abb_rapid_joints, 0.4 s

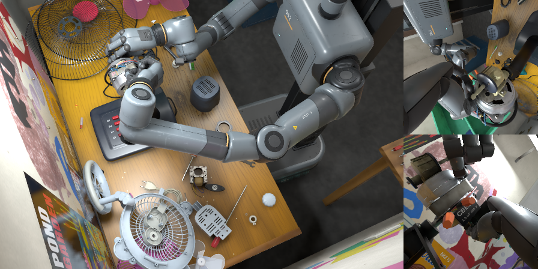R joints 33 12 -24 110 -27 -54 30, 678 -88 394, 84 -8 -54, 54 18 82, 0, tips 15 43 122, 24 49 124, 6 48 121, -14 43 56. L joints 84 41 -54 50 -42 93 16, 626 -4 441, 34 -84 -42, 92 22 31, 0, tips 17 -36 107, 25 -53 108, 6 -44 72, -13 -40 65. Torso joints 596. Base. Camera 676 587 1384, -16 -35 -93, -94 33 4
T_ROB_R: MoveAbsJ [32.9,12.1,-23.6,110.3,-26.9,-54.4,30.2], vmax, fine, tool0;
T_ROB_R: g_MoveTo 0.0;
T_ROB_R: Set_thumb [15.0,43.1,122.3];
T_ROB_R: Set_index [23.6,48.7,124.3];
T_ROB_R: Set_middle [5.6,48.0,121.1];
T_ROB_R: Set_ring [-13.6,43.2,56.2];
T_ROB_L: MoveAbsJ [84.5,40.6,-53.7,49.8,-42.4,93.5,15.9], vmax, fine, tool0;
T_ROB_L: g_MoveTo 0.0;
T_ROB_L: Set_thumb [17.0,-36.4,107.2];
T_ROB_L: Set_index [24.5,-53.4,108.4];
T_ROB_L: Set_middle [5.6,-43.9,72.5];
T_ROB_L: Set_ring [-13.1,-40.2,64.5];
Set_torso [596.2];
Set_base [0.0,0.0,0.0];

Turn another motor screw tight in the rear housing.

T_ROB_R: MoveAbsJ [33.1,12.3,-23.6,110.5,-26.5,-54.7,29.8], vmax, fine, tool0;
T_ROB_R: g_MoveTo 0.2;
T_ROB_R: Set_thumb [20.2,70.4,109.1];
T_ROB_R: Set_index [21.6,24.4,110.8];
T_ROB_R: Set_middle [5.6,39.7,116.1];
T_ROB_R: Set_ring [-13.4,42.6,56.5];
T_ROB_L: MoveAbsJ [82.4,50.0,-54.0,67.7,-51.0,79.6,6.3], vmax, fine, tool0;
T_ROB_L: Set_thumb [19.9,-53.5,98.1];
T_ROB_L: Set_index [23.5,-39.4,98.4];
T_ROB_L: Set_middle [5.6,-43.9,68.6];
T_ROB_L: Set_ring [-13.2,-40.2,59.7];
Set_torso [594.1];
Set_base [-0.1,0.0,0.0];
